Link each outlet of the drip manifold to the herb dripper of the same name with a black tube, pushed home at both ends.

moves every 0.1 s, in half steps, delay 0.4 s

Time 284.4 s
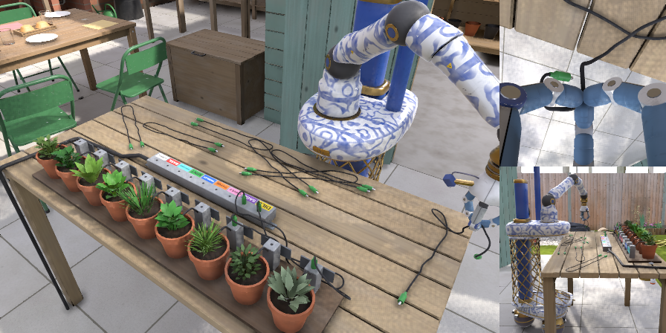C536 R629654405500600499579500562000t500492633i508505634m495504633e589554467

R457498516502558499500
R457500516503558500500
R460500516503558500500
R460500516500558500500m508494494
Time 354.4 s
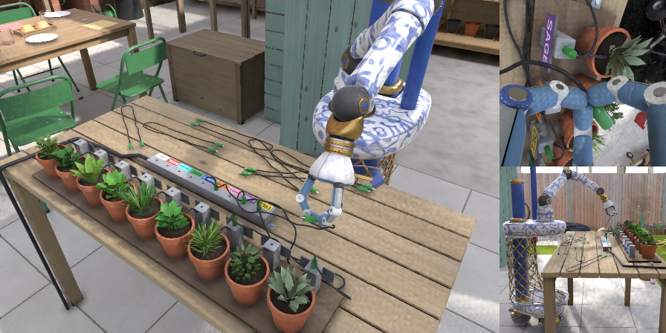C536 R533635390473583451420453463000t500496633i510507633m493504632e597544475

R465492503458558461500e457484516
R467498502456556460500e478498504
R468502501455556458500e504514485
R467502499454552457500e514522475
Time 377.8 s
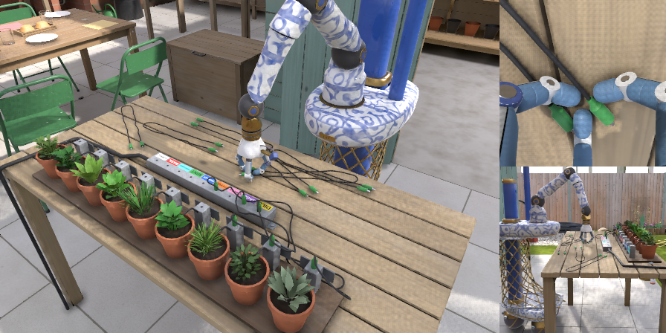C536 R502683495500600500404500472017t500489632i517510632m483510632e540548506

Rt500504500
Rt500505500
Rt500501499i498499499m502499499
Rt500502498i494497498m505497498
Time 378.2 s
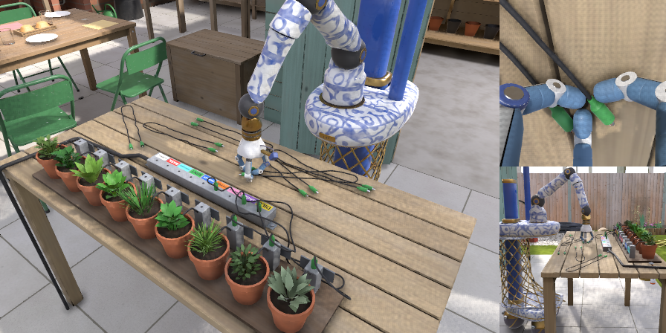C536 R502683495500600500404500472014t500495632i517510632m483510632e540548506

Rt500504497i491495496m508495496
Rt500503498i494497497m505497498
R500498500t500501500i497498499m501500500
R500490500
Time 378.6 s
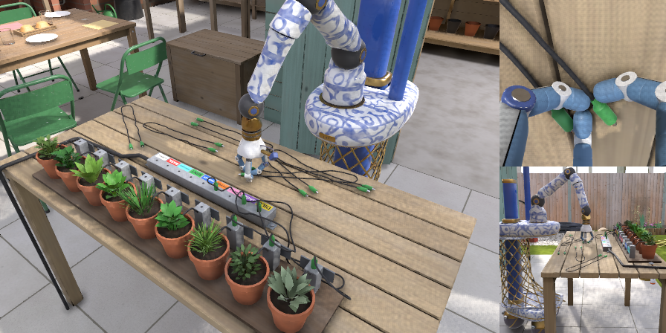C536 R502683495500600500404500472011t500498632i517509632m484510632e540548506

R500480500m500500501
R502470499
R504462499t500502499
R507456500
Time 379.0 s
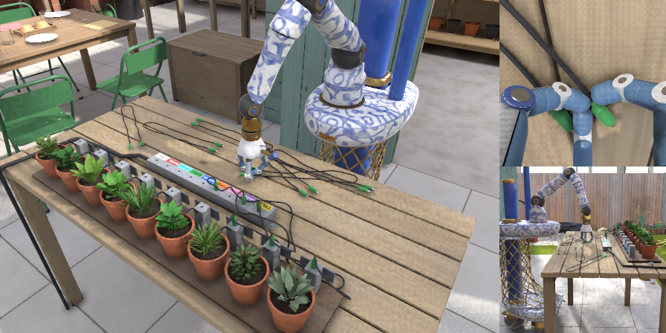C536 R502682495500600500404500472006t500499632i515509632m488507630e540548506

R507460500
R504478499
hold
hold
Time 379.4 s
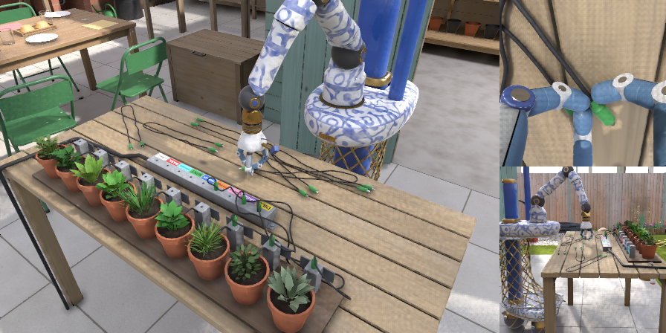C536 R502674494500600500404500472006t500499632i515509632m488507631e545542509

hold
R498480497497506502500
R494460492494516505500
R490448480485536510500
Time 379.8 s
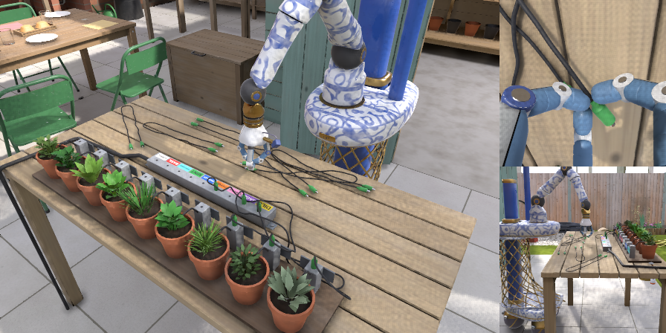C536 R503671494500600500404500472006t500499632i515509632m488507631e547541509

R484444467476556515500
R479446461472568515500i496497498m501499499
R479454456468570513500t500503498i495497497m502499498
R477462455463568510500i494496497m503498498
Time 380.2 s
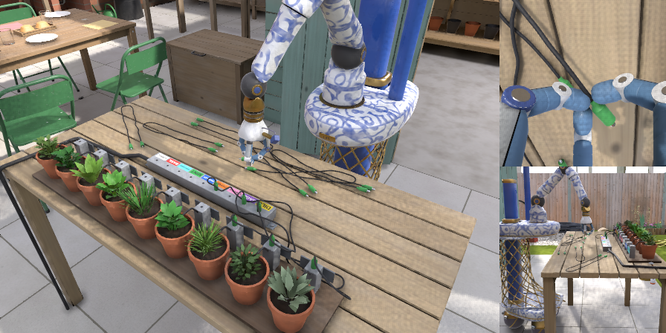C536 R502666493497600496402496481006t500499632i515509632m488507631e549538511

R477468458460564506500t500504497
R481478467466548504500i493496496m503498498
R488488477477532502500t500505497i492495496m504498498
R492492481481524501500t500504497i494496496m503498498
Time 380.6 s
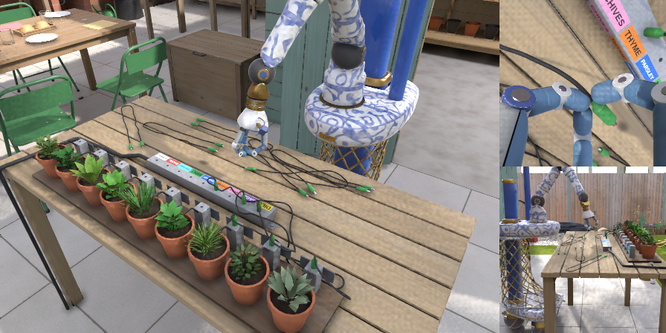C536 R497655483480596480406487533005t500499632i515509632m488507630e557531516

R492494481483522500500t500503499i496497498m501500500
R490494485484522502500
R488494479478528501500t500502499i497497498m500500501
R481488470464540498500t500503498i496497497
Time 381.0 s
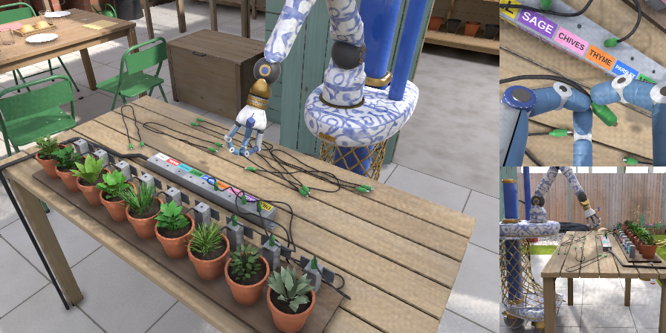C536 R493651476467589467425496566003t500499632i514509632m490506630e553529525

R479488456453546497500i495496497m502498499
R475492449444550494500t500504497i494496496m503498498
R475498449439550490500t500505497i493495496
R475506449435548488500t500505496i492495495m504497497
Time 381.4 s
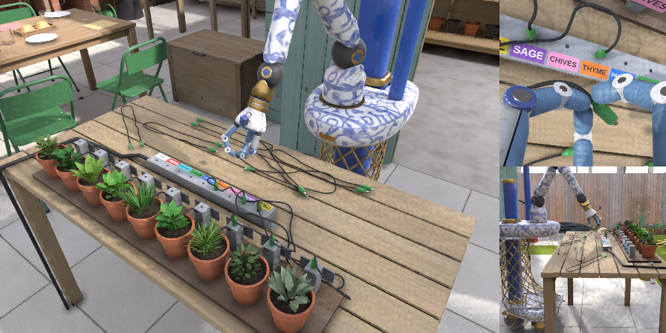C536 R490650472460584463439506579005t500499633i514509633m489507631e542531535

R475518449433546486500t500506496i492494495m505497497
R477538450432542485500i492494495e403670533
R481552457438532485500e425676522
R490552473461518491500
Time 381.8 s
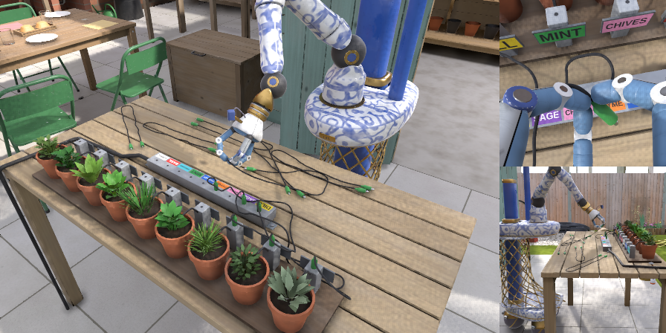C536 R484648462447568449473543586004t500500632i514509633m489507631e522544549

R500544486486506498500i492494495
R504526492t500505497i493495496m503498498
R502510496498498501500t500503498i495496497m501499499
Ri496497498m500499500
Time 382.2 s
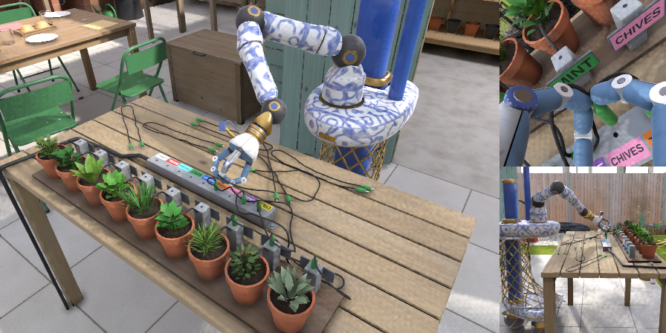C536 R478657452437548439503580560003t500500632i513509633m490506631e501581555

hold
hold
Rt500503498
hold
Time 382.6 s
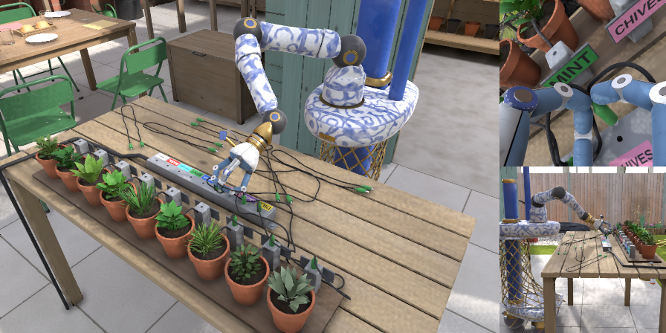C536 R479660451437547439502581559003t500500633i514509633m489507631e501585554

hold
hold
R503500500
R506500501
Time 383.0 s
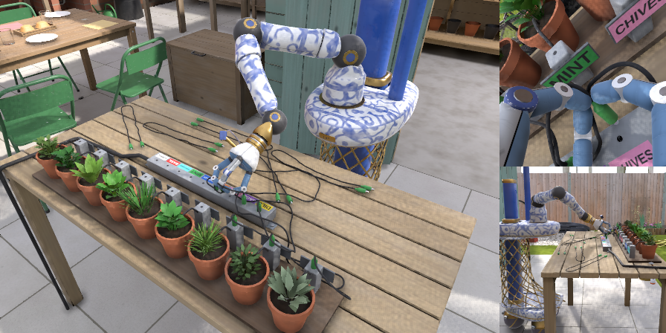C536 R479660451437547438502581559004t500500633i514509633m489507631e501585555

R507502503
R508504504
R511504505
R510506503
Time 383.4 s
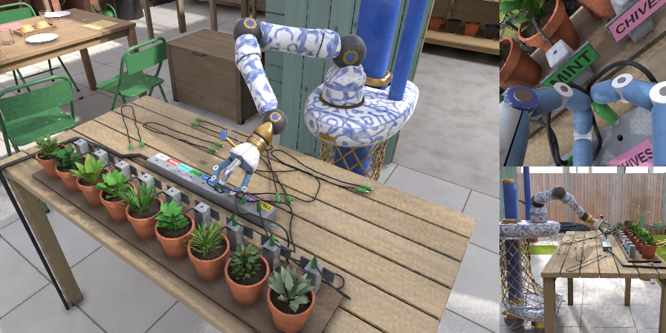C536 R479660451437547438502581559004t500500633i514509633m489507631e501585554

R510506503
R507508503
R504510499
R503508498
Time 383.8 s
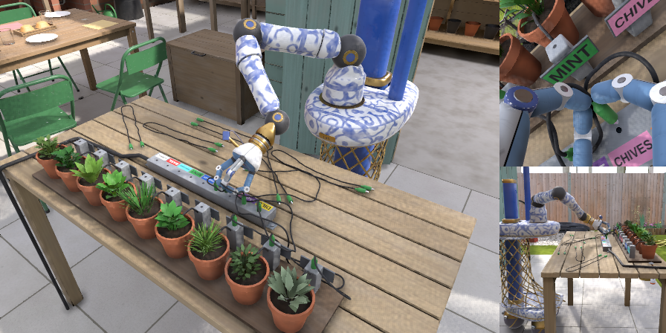C536 R481661451437547438502581559004t500500633i514509633m489507631e501586555

R500508497
R500508497
R500508497
R500508497
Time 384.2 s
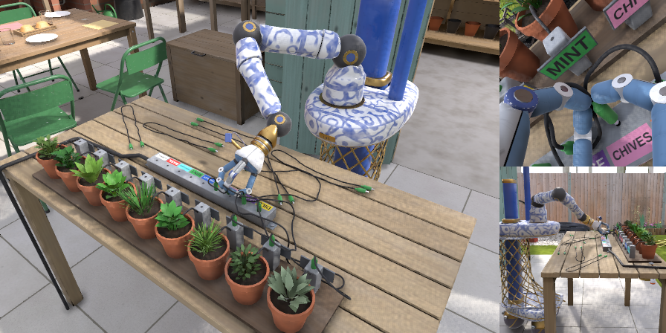C536 R483663452437547438502581559004t500500633i514509633m489507631e500588554

R500508497
R502508499i495496497m502499499
R501498502t500505496i493496496m503498498
Rt500505496
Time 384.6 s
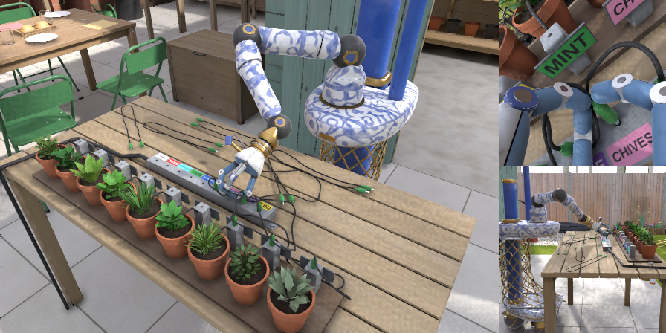C536 R482665451437547438502581559004t500500633i514509633m489506631e500590553

hold
hold
hold
hold
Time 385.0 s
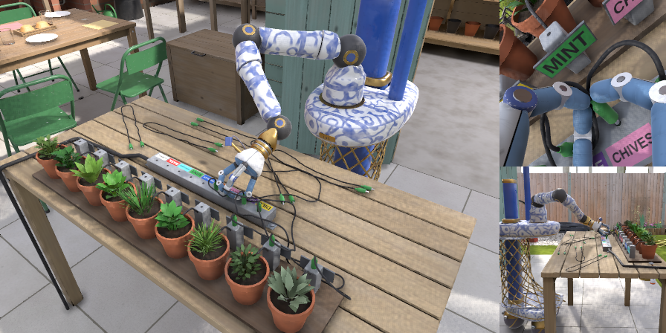C536 R482665451437547438502581559004t500499633i514508633m489506631e500590553

R501502502t500503497i495497497m501500499
hold
Rt500504497m502499499
Ri493497496
Rt500505496m503498498
Rt500506496i492496495m504498498
R501502502500500497500
R501502502509502489500
R501502504519504479500t500505496i493497496m502499498
R502500506525504473500t500504497i494498496m501500499
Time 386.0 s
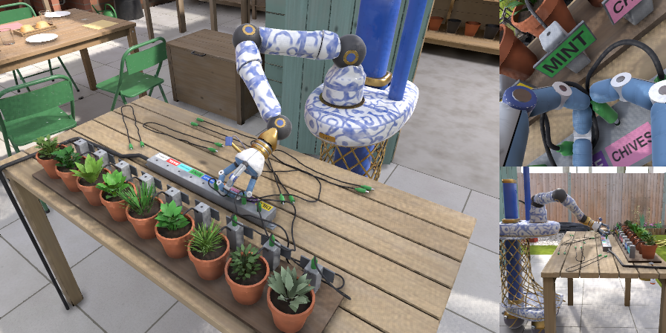C536 R483665451437547438502581559004t500499633i514507633m489506631e500590553

R503500508525504473500i494498497
R503498508525504473500m501500500
R503498508525504473500
R502500506525504473500i494499497
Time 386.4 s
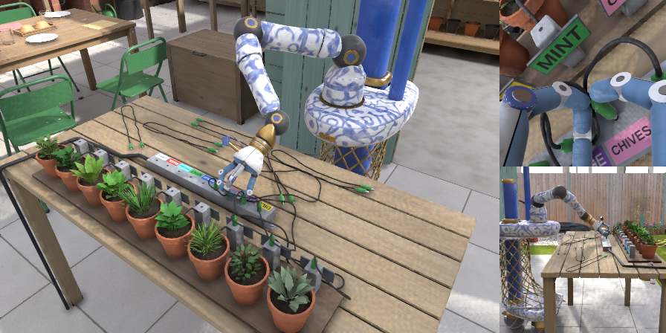C536 R483666452443562446514572568004t500498633i515507633m490506631e502580550

R502500506525504473500
R503500505525504473500m501500500e514480475
R502502506525504473500t500504498
R501504504523504471500
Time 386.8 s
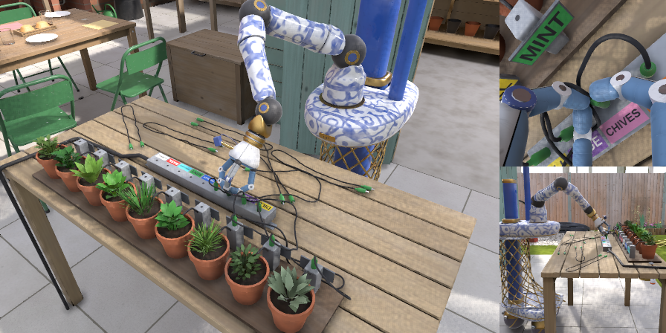C536 R484666454454578458527557577004t500498633i515507634m490506631e506570546

R502504503523504471500
R502506503525504473500
R501510502525504473500
R500510500525504473500
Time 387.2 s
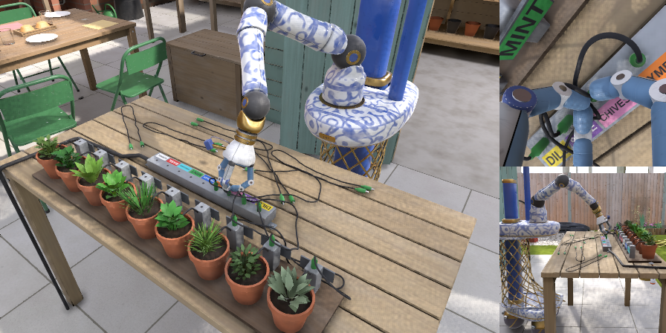C536 R484666455473593476540534585005t500499633i516506634m489506631e509566540

R501512502523504474500
R501512502516502484500
hold
hold
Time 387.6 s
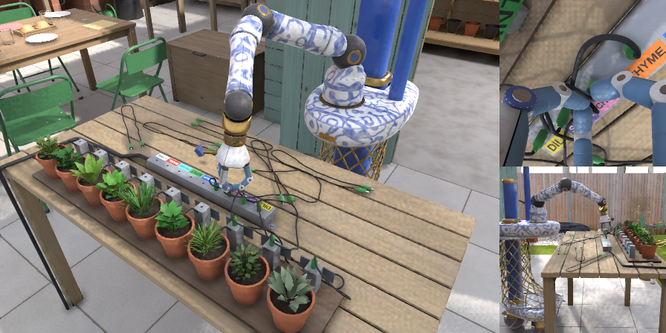C536 R485666456492599493547510588005t500499633i516507633m489506631e507573533

R501510502502500499500
hold
Rt500504497i492496496m502498498
R502510499
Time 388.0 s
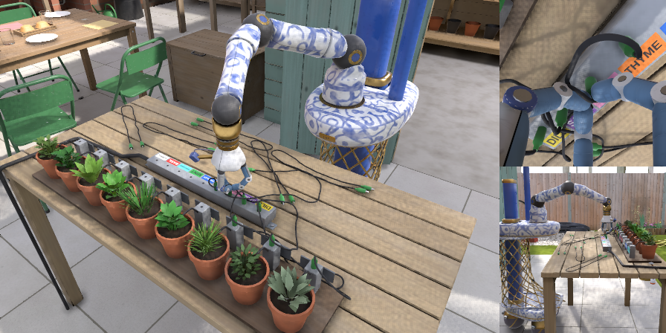C536 R485667456499600500548501588005t500499633i515508633m489507631e507577530

R501512494
R501514494i493496497
R499518496
R500520497
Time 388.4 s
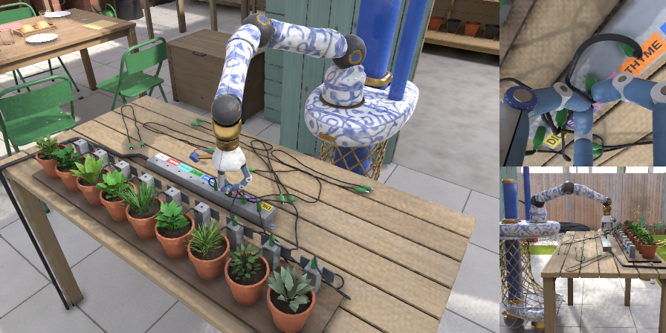C536 R485667456500600500548500588004t500500632i515509633m490507631e507577530

R502522499t500503499
R500524500
R502522499
hold
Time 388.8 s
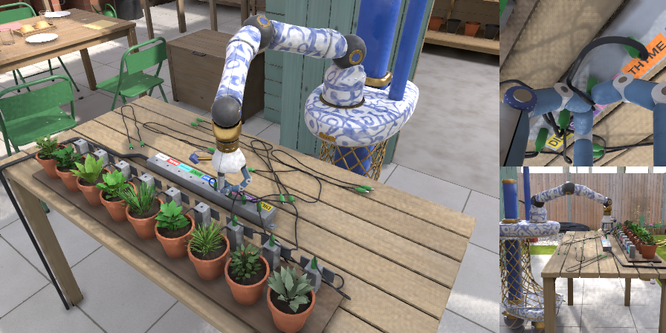C536 R485668455500600500548500588004t500500631i515509632m490507631e507578528

hold
hold
R502516499t500500501i494496499m501499500
R501510502t500490502i499498500m496501501
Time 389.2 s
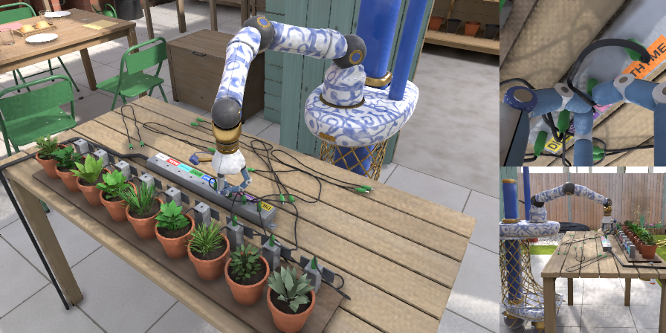C536 R485668455499600500548500588005t500501631i515509631m490507630e507578528

R501504502t500479503i504501501m491504502
R500500500t500476502i506504501m490505502
R500496500t500479502i506504502
R500492503t500485500i504503501
R500490503t500490500i501501500
R502486503
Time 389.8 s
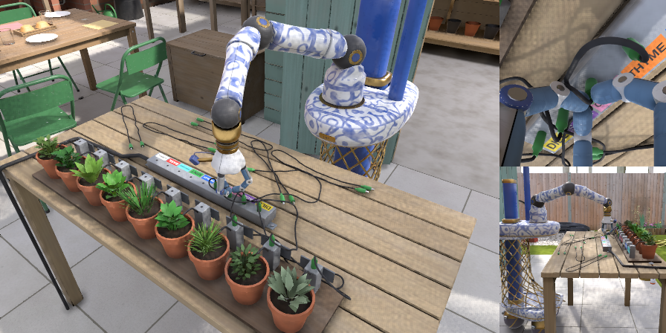C536 R485668455500600500548500588016t500489632i516509632m484509632e507578529

R506480508t500497501
R509474513t500499501
R513472518500498500500t500502501
R516470523500492500500t500505500
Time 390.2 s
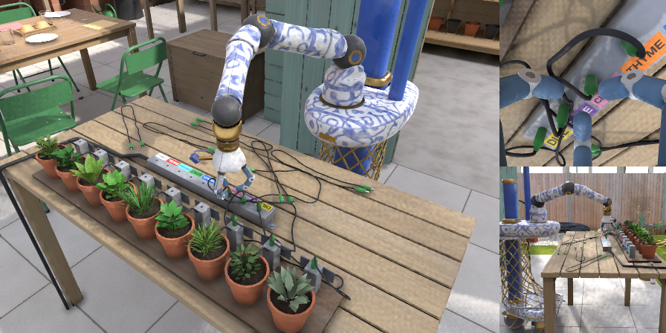C536 R486666456500600500548500588035t500471632i521512633m479512633e507576530

R526462533502476499500t500506500
R534458544502462499500
R537464548502452499500
R536478543502448499500
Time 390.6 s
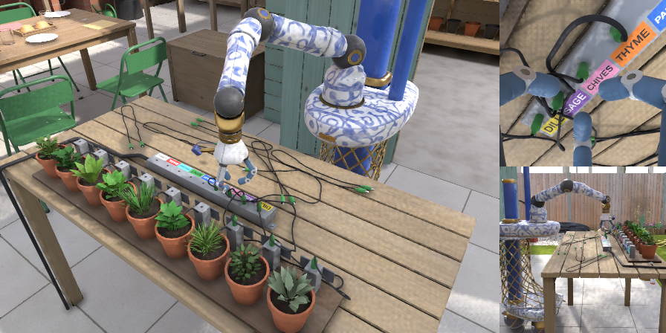C536 R488661459499600500547500588036t500471633i521512632m479512633e508570534

R525494529502460499500
R514506517502478499500e494506519
R505508506500490497500
R501502502
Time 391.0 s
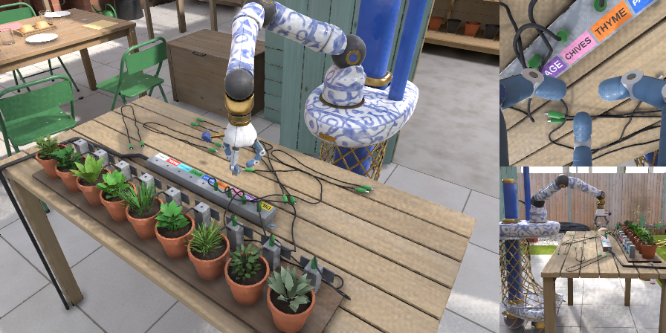C536 R494653467499600500524500597033t500476633i521512632m479512633e509564542

R500500500500500500500
hold
R503500500500502500500t500502500i498499500m503499500
R511504502500510500500t500502499i496498498m504498498
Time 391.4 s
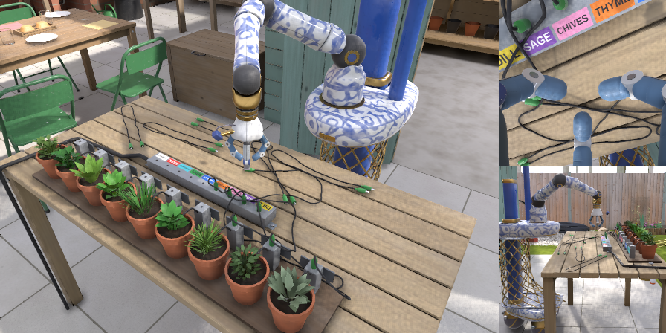C536 R498653471500600500503500600032t500476633i521512632m479512633e508564547

R524510503500522500500t500512493i484490489m517491489
R533512506500546500500t500500499i499499500m501499500
R538512505500568500500t500508496i490494494m511493494
R536512506500578500500t500496504i507504506m493504506
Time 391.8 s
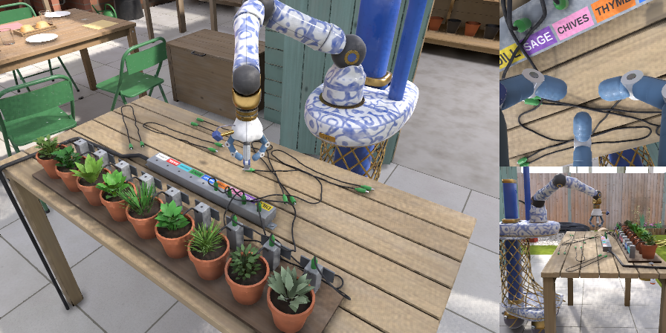C536 R498653471500600500503500600032t500476633i520512632m479512633e508564547

R533512506500580500500
R531510505499580498500e516478488
R530510503499580498500e516480488
R528510505500580500500m498501500e518476484
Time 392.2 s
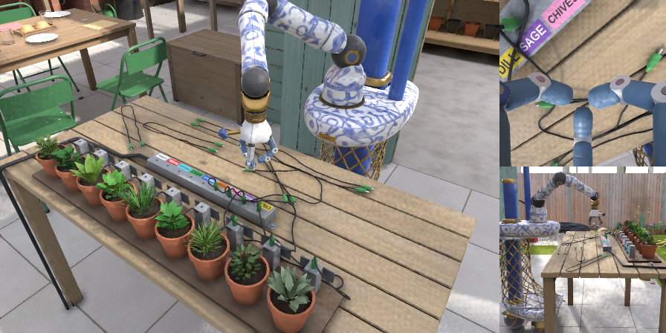C536 R505656472500600500536500593015t500482630i512507628m488507629e511560546

R527510503500580500500
R525512504499582498500
R525512504499582498500
R525512504500580500500
